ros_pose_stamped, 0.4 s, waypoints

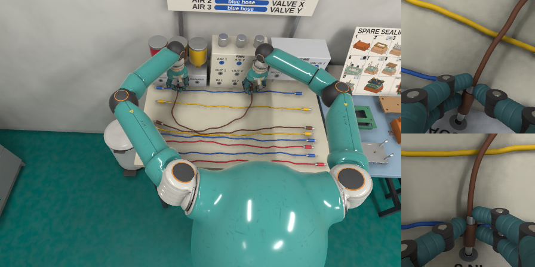R 611 -59 39, 6 0 -100, -10 100 0, 7, tips 0 -11 144, 12 12 146, -12 14 146. L 612 280 38, 8 0 -100, -26 97 -2, 5, tips 0 14 144, 12 -3 146, -12 -13 146. Base. Camera -169 184 951, 51 -1 -86, 2 -100 2
right_pose: {position: {x: 0.6106, y: -0.0594, z: 0.0386}, orientation: {x: -0.048, y: 0.998, z: -0.001, w: 0.030}}
right_gripper: {position: 0.0065}
right_thumb: {thumb_x: 0.0000, thumb_y: -0.0106, thumb_z: 0.1440}
right_index: {index_x: 0.0115, index_y: 0.0119, index_z: 0.1459}
right_middle: {middle_x: -0.0115, middle_y: 0.0142, middle_z: 0.1462}
left_pose: {position: {x: 0.6119, y: 0.2804, z: 0.0384}, orientation: {x: -0.132, y: 0.991, z: -0.003, w: 0.038}}
left_gripper: {position: 0.0050}
left_thumb: {thumb_x: 0.0000, thumb_y: 0.0137, thumb_z: 0.1444}
left_index: {index_x: 0.0115, index_y: -0.0033, index_z: 0.1459}
left_middle: {middle_x: -0.0115, middle_y: -0.0135, middle_z: 0.1463}
base: {forward: 0.0000, left: 0.0000, turn_left: 0.000}

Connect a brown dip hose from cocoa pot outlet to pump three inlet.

right_pose: {position: {x: 0.6198, y: -0.0593, z: 0.0393}, orientation: {x: -0.048, y: 0.998, z: -0.001, w: 0.031}}
right_gripper: {position: 0.0000}
right_thumb: {thumb_x: 0.0000, thumb_y: 0.0030, thumb_z: 0.1378}
right_index: {index_x: 0.0115, index_y: 0.0000, index_z: 0.1407}
right_middle: {middle_x: -0.0115, middle_y: 0.0013, middle_z: 0.1412}
left_pose: {position: {x: 0.6197, y: 0.2804, z: 0.0381}, orientation: {x: -0.132, y: 0.991, z: -0.003, w: 0.039}}
left_gripper: {position: 0.0000}
left_thumb: {thumb_x: 0.0000, thumb_y: -0.0011, thumb_z: 0.1381}
left_index: {index_x: 0.0115, index_y: 0.0086, index_z: 0.1396}
left_middle: {middle_x: -0.0115, middle_y: -0.0006, middle_z: 0.1413}
base: {forward: 0.0001, left: -0.0002, turn_left: 0.000}
